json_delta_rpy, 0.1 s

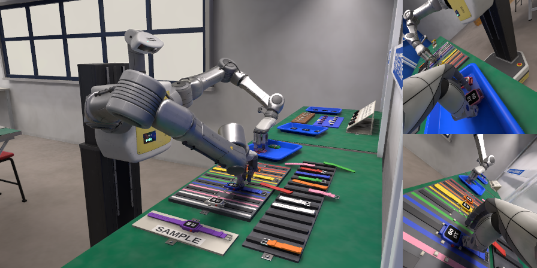R 496 -7 26, 1 17 -99, 1 99 17, 27, tips 15 30 133, 26 73 135, 7 73 135, -11 43 71. L 402 447 10, 0 0 -100, 21 98 0, 25, tips 14 -22 134, 16 -79 135, 7 -47 80, -11 -43 71. Base. Camera 851 -955 444, -47 85 -24, 88 48 -1

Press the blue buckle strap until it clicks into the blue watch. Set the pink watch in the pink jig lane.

{"right": {"position": {"x": 0.0, "y": 0.0, "z": -1.3}, "grip": 0.28, "thumb": {"thumb_x": 0.0, "thumb_y": -1.1, "thumb_z": 0.4}}, "left": {"position": {"x": -0.1, "y": 0.0, "z": -0.4}, "grip": 0.19, "thumb": {"thumb_x": 0.7, "thumb_y": -1.1, "thumb_z": 0.0}, "index": {"index_x": 0.1, "index_y": 1.9, "index_z": 0.0}}}
